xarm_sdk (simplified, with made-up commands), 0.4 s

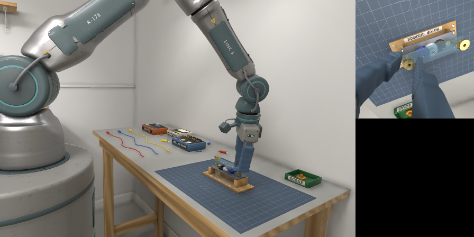R 601 -123 74, 9 15 -98, 52 84 18, 25. Base. Camera 35 -644 344, 52 84 -17, 85 -52 4
arm.set_servo_cartesian([600.6, -123.3, 74.4, 169.9, -0.3, 148.2])
arm.set_gripper_position(241)
base.move(0.0, 0.0, 0.0)

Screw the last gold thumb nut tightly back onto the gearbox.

arm.set_servo_cartesian([589.6, -121.8, 73.9, 169.7, -0.1, 206.0])
base.move(0.0, -0.1, 0.0)
